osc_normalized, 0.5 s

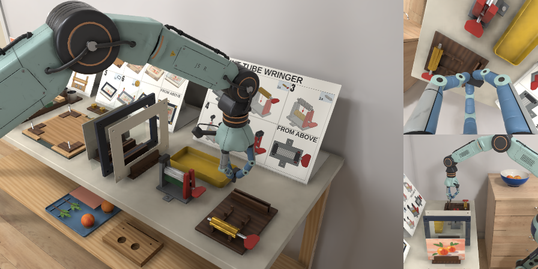R 614 -100 117, 2 1 -100, 97 24 2, 10, tips 0 -10 144, 13 5 145, -14 6 146. Base. Camera 63 -639 697, 55 66 -52, 77 -64 0

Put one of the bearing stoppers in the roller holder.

[0.190, -0.272, -0.222, 0.002, -0.012, 0.000, 0.52, 0.000, 0.010, -0.005, -0.014, -0.004, -0.020, 0.013, -0.003, -0.020, 0.000, 0.000, 0.000]
